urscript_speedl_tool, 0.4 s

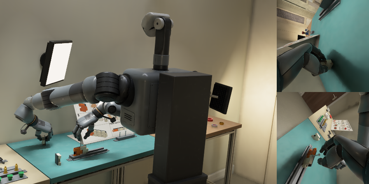R -255 555 1578, -25 93 28, -81 -4 -59, 20, tips 17 28 123, 25 64 125, 6 65 125, -13 40 65. L -488 624 1719, -16 83 53, -96 0 -28, 14, tips 17 -29 124, 25 -62 124, 6 -59 125, -13 -40 66. Camera 1504, 1 19 98, 100 -6 0

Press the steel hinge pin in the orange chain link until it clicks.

speedl(in_tool([-0.016, -0.029, -0.006, 0.00, 0.00, 0.00]), a=5) # right
rq_move(200) # right
set_thumb([0.000, 0.000, 0.000]) # right
set_index([0.000, 0.000, 0.000]) # right
set_middle([0.000, 0.000, 0.000]) # right
set_ring([0.000, 0.000, 0.000]) # right
speedl(in_tool([0.000, 0.000, 0.000, 0.00, 0.00, 0.00]), a=5) # left
rq_move(255) # left
set_thumb([0.002, -0.024, -0.006]) # left
set_index([-0.001, 0.003, -0.002]) # left
set_middle([0.000, 0.010, -0.004]) # left
set_ring([0.000, 0.002, -0.007]) # left
